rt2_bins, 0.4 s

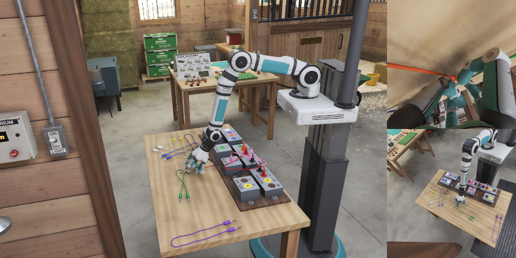R 667 51 -5, 52 9 -85, 84 14 53, 34, tips 0 28 100, 26 -8 108, 14 19 148, -15 19 149, -26 -8 108. Base. Camera 648 1423 891, 0 -91 -42, -100 3 -5

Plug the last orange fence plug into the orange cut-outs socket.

0 128 128 128 128 128 128 233 128 128 127 128 128 128 124 124 126 131 124 126 128 128 128 128 128 128
